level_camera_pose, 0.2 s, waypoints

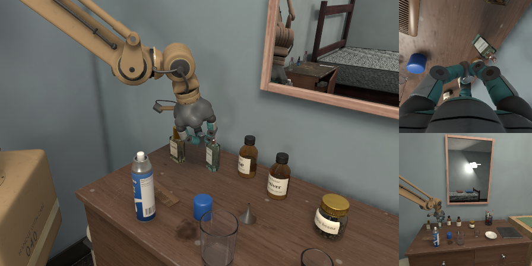R 4 351 711, 23 95 20, 74 -30 60, 15, tips 0 -15 117, 16 9 120, -18 10 121. Camera 501, 0 43 90, 100 -1 0
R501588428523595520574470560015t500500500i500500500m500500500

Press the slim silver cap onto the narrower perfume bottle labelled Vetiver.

R506583438526594522573466559001t500517486i472484468m530483465
